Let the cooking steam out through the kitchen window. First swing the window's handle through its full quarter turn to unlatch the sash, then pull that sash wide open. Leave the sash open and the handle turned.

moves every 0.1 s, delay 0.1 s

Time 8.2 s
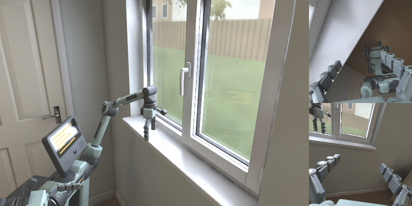C519 R436641405596507528528502404116e322698369 L495639518500600500474500403116e434618562

hold
R500498500 L500498500
R500493500e500493500 L500493500e500493500
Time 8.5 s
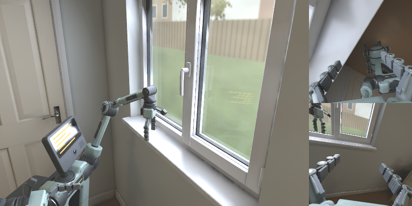C519 R436641405596507528528502404116e322698369 L495639518500600500474500403116e434618562

R500487500e499486501 L500487500e500485501
R500481500e499480501 L500481500e500480500
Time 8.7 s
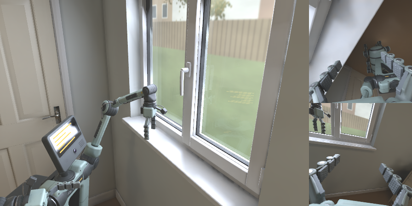C519 R436639405596507528528502404116e322697368 L495637518500600500474500403116e434617562

R500476500e503478498 L500476500e501480498
R500475500e504477497 L500475500e501479496
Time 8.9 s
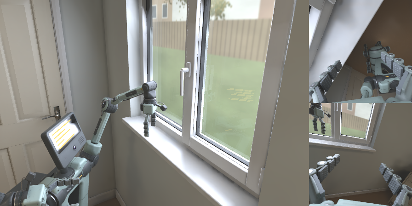C519 R436634405596507528528502404116e322692368 L495632518500600500474500403116e434612562

R500478500e502479499 L500478500e500480499
R500480500e500480500 L500480500e500480501
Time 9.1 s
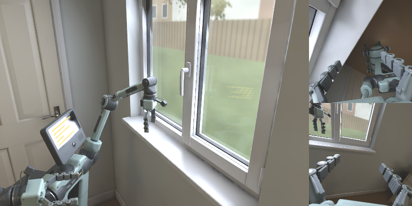C519 R436628405596507528528502404116e323687368 L495626518500600500474500403116e435608561

R500479500e500480500 L500479500e499479499
R500479500e500480500 L500479500e499479499
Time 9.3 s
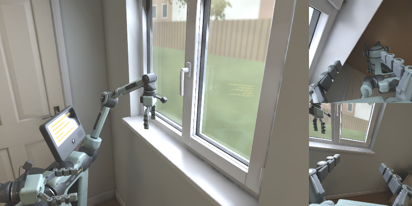C519 R436624405596507528528502404116e323683368 L495622518500600500474500403116e435603561

R500480500e499480500 L500480500e500480501
R500480500e499480500 L500480500e500480500
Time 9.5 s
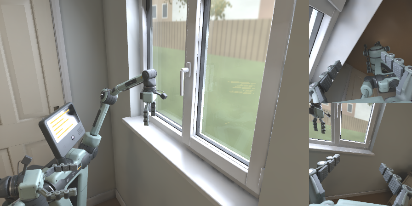C519 R436619405596507528528502404116e323678367 L495617518500600500474500404116e434598560

R500480500e500480500 L500480500e500480500
R500480500e500480500 L500480500e500480501
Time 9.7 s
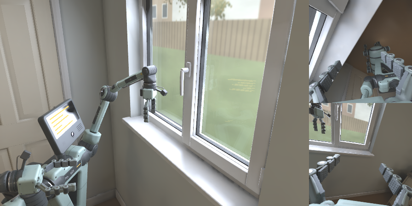C519 R436614405596507528528502404116e323674368 L495612518500600500474500403116e434594560

R500480500e499480500 L500481500e500480501
R500483500e497481502 L500483500e500480502
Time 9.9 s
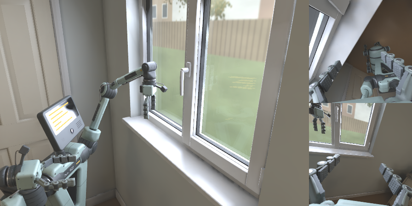C519 R436610405596507528528502404116e323669368 L495608518500600500474500403116e435589561

R500488500e495485504 L500488500e499482505
hold
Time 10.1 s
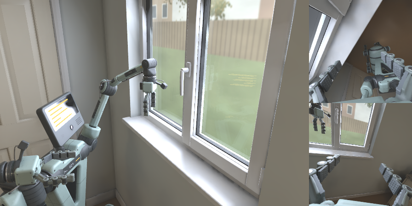C519 R436606405596507528528502404116e323665368 L495604518500600500474500403116e434585561

L500499500
hold
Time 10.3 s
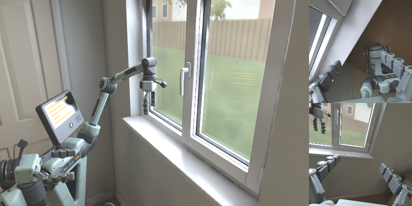C519 R436606405596507528528502404116e322663369 L495604518500600500474500403116e434582562

hold
hold
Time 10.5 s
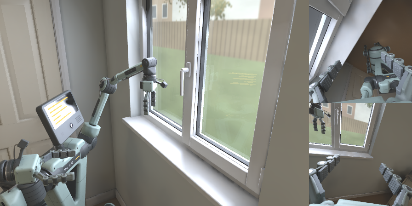C519 R436606405596507528528502404116e322663369 L495604518500600500474500403116e434583562

R507497511500500501460 L500500500500500499500
R514494521500500501460 L499500500499500498500e500501507
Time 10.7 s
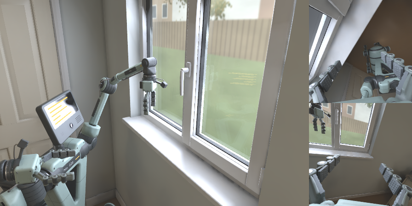C519 R437606405596507528528502404116e322663368 L495604518500600500474500403116e434583562

R515494522499500501460 L499500501499500498500e500502509
R512495518499500501500 L500501501499500498500e498501507
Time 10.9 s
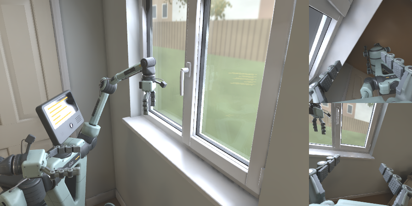C519 R440604411596508528528502404114e326659365 L495604518502600499474500403116e434583563

R511495517500500501460 L499500500499500497500e497501506
R511496517500500501460 L499500500500500497500e497501506
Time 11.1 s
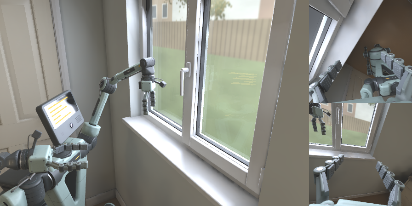C519 R443603414596510527527502404093e333657362 L495604518504600499474500403116e434583565

R511496516500500501470e576506475 L499500501500500497500e498501506
R512494517e596507479 L499500500499500497500e498501509
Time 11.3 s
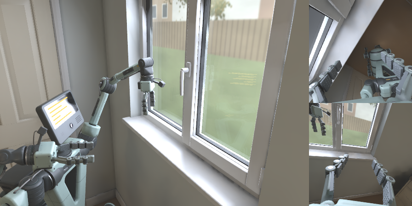C519 R445603418596511527527502404075e343656357 L494604518506600499474501403116e433583566

R515493519500500501500e588496491 L499500500498500496500e497502511
R515493522 L498500501498500496500
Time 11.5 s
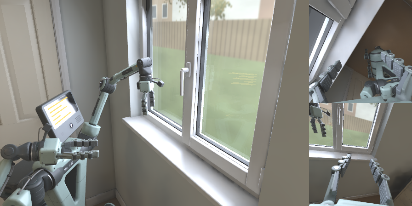C519 R448601422595511528528503404056e364658352 L494604518509600498474500404116e433584568

R515493525499500501500 L497500502498500495500e498504514
R521492530499501502500 L497501501498500492500e498507520
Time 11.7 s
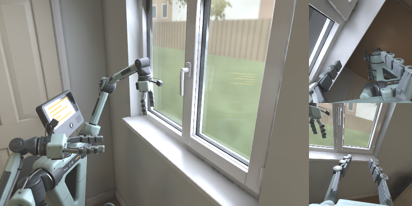C519 R451600427595512528527502404056e379655352 L494604518512599497474500403116e432584570

R527489538499501503500 L497501501498500490500e496509524
R529488541498500503500 L496501502497500489500e495510525
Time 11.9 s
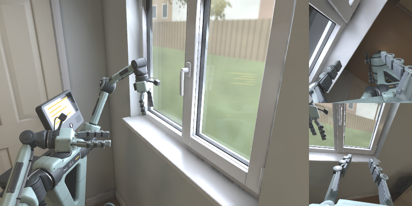C519 R457598434595515527527502404056e392649355 L493605518520598495474500403116e431585575

R528489540499500502500 L495501502496500488500e495512526
R529489539499500502500 L495501501497500488500e498514526
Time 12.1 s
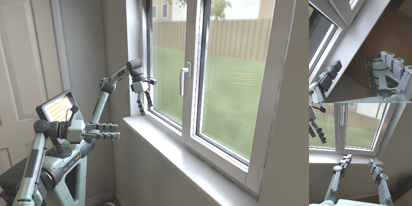C519 R463595443595517526527502404056e405641360 L492605519528596493474500403116e430587580

R530489539499500503500 L495501501497500488500e501515524
R530489539499500503500 L496501501496500489500e502515522
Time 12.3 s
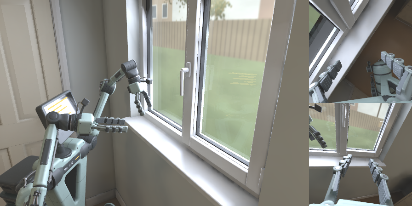C519 R470592452595520526526501404056e414634367 L491605519538592491474501403116e429591586

R530489538499500503500 L496500502497500489500e502515520
R532489537499501503500 L496501501497500490500e503514517
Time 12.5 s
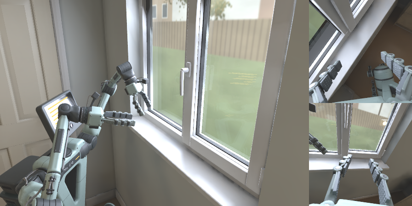C519 R477590461594523525526501403056e422628375 L490605519546588488474500403116e430594591

R533489536500501502500 L496502501497501492500e504514514
R533489536500500503500 L497501501498501493500e504512511
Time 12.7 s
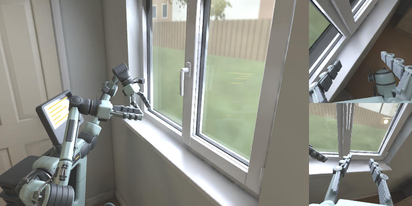C519 R484588469594526524525501403056e428622383 L489605520553584486474500403116e430597595

R534489535499500503500 L498500501499500494500
R535489534499500503500 L498500500499500496500e504506506
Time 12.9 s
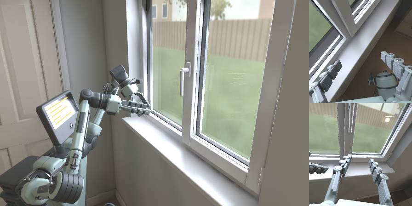C519 R491585478593529524524501403056e433618391 L489606520557581485474500403116e431600598

R536489533499500503500 L498500500499500498500e506506504
R537489532499500503500
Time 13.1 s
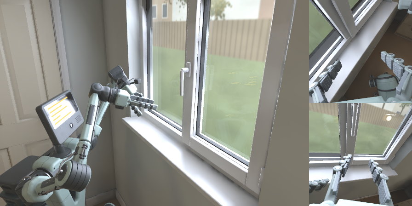C519 R499583485592532523524501403056e436614400 L488605520559579484474500403116e432601599

R538489530499500503500 L500500500500500500500
R540489528499500504500
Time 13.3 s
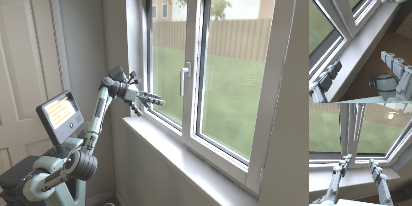C519 R508581493591535522523500403056e439611410 L488606520559579484474500403116e432602599

R541490525500500504500 L500500500
R538491521500500503500
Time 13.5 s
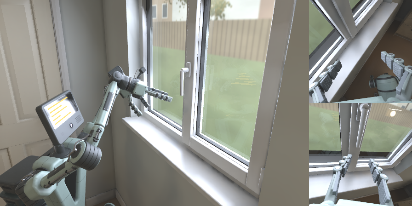C519 R516578499590539521523500403056e441608421 L488605520560579484474500403116e432602599

R534492515500500503500
R528493510500500502500
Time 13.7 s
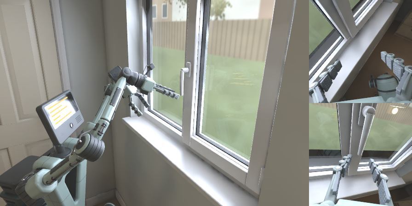C519 R525577504588542520522500403056e441607431 L488606520559579484474500403116e432602599

R523495507500499501500
R517496503
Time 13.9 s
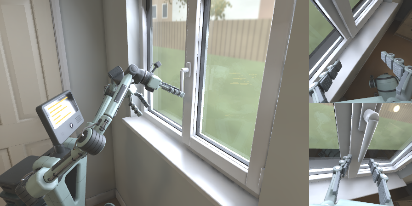C519 R530576506587544520522500403056e441605440 L488606520559579484474500403116e432602599

R512497501
R507498499
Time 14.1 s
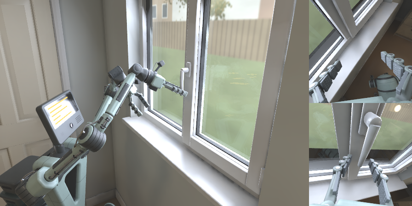C519 R533575507587545520523500403056e440605445 L488606520559579484474500403116e432602599

hold
hold
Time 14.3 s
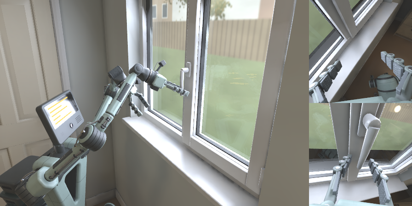C519 R534575507587544521523500403056e440605446 L488606520559579484474500403116e432602599

hold
R500500500500500500460
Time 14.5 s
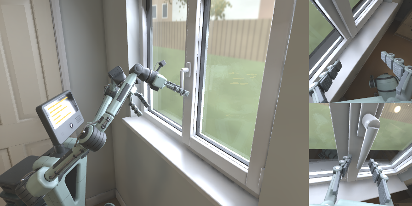C519 R534575507587544521523500403056e440605446 L488606520559579484474500403116e432602599

R500500500500500500460
R500500500500500500460
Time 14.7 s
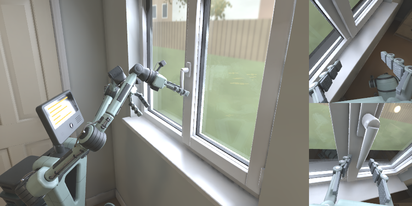C519 R534575507587544521523500403056e440605446 L488606520559579484474500403116e432602599

R500500500500500500460
R500500500500500500460
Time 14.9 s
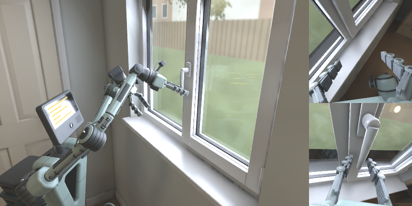C519 R534575507587544521523500403039e440605446 L488606520559579484474500403116e432602599

R500500500500500500467
hold
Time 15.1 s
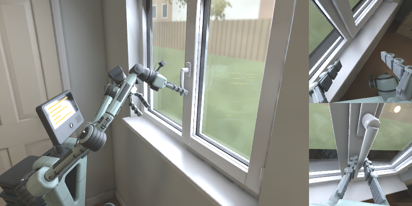C519 R534575507587544521523500403016e440605446 L488606520559579484474500403116e432602599

hold
R501500498499500499500
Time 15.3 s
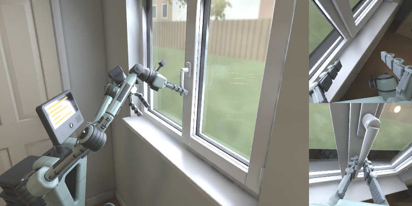C519 R534575507587544521523500403016e440605446 L488606520559579484474500403116e432602599

R505499491495500497500
R509498484490501494500
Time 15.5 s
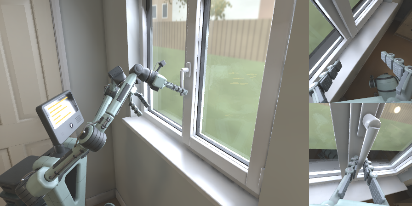C519 R534575507588543521524499403016e440605445 L488606520559579484474500403116e432602599

R513496476485502492500
R517494469483502490500
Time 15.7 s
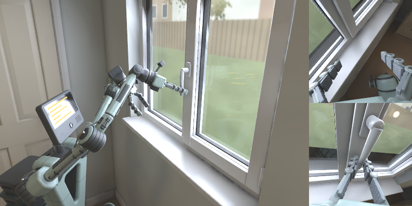C519 R534575507589541519525490404018e440605444 L488605521560579484474500403116e432602599

R519491466483503489500
R517489466483503489500
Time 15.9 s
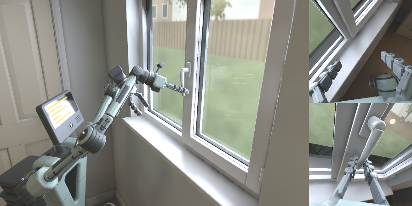C519 R536574504592537514524477406018e441605442 L488605521560579484474500403116e432602599

R515487470483503489500
R514485471483503489500
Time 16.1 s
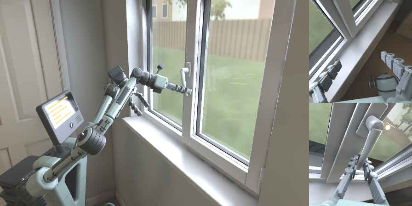C519 R538573500594532510522464409017e441606439 L488606521559579484474500403116e432602599

R513483472483502488500
R511482473484502488500
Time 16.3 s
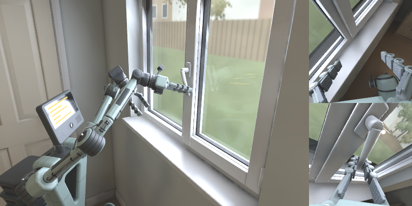C519 R540572497596526506519451415017e441605437 L488606521559579484474500403116e432602599

R509481474484502488500
R508479475483503488500
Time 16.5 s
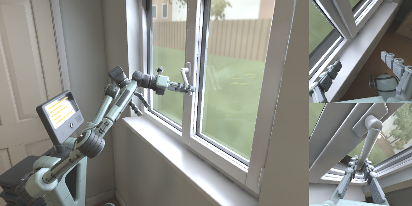C519 R542570495598520504515441421016e441605435 L488606521559579484474500403116e432602599

R507477476483503488500
R506476478483502487500
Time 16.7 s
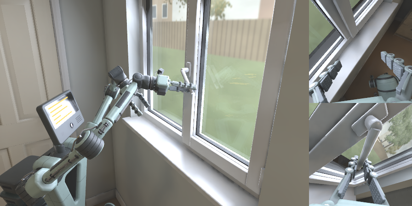C519 R543567492599513502510430429016e440605433 L488606521559579484474500403116e432602599

R505475479483502487500
R503474481484502488500
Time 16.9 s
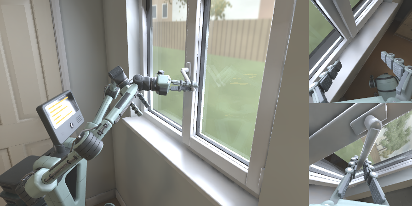C519 R544565490600506501505422438016e440605431 L488606520559579484474500403116e432602599

R502473482484502488500
R501472484483502487500
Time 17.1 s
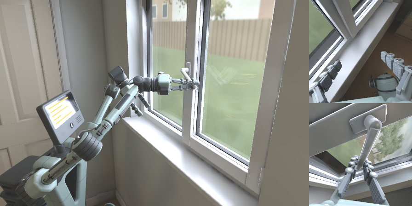C519 R545562489600499501500415448016e439605429 L488606520559579484474500403116e432602599

R500470485483502487500
R499469487483501487500
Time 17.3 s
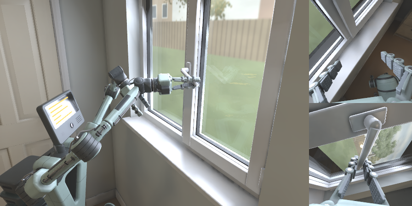C519 R546559487600492501493409458016e439604427 L489606520559579484474500403116e432602599

R497468488483501487500
R496467490484501487500
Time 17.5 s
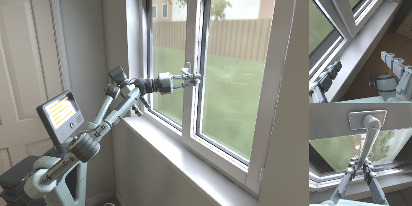C519 R546555486599485503487406470016e438604426 L489606520559579484474500403116e432602599

R495469492486501488500
R496469493490501490500
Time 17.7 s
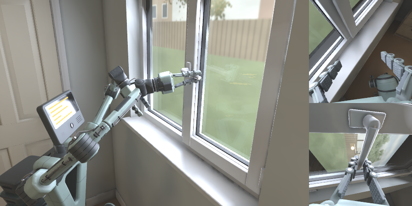C519 R547552486598479506480404481016e437603425 L489606520559579484474500403116e432602599

R495473494494501493500
hold
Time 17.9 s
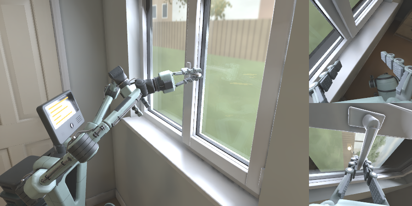C519 R547550486597476507477404487016e437603425 L489606520559579484474500403116e432602599

hold
R494479492
R489484488501497496500
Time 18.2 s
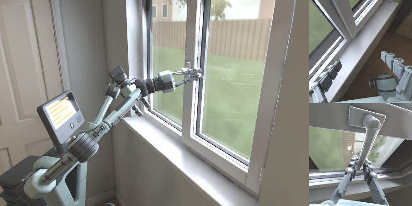C519 R547550486597476507477403488016e437603425 L489606520559579484474500403116e432602599

R481489481502493497500
R470491469502489498500
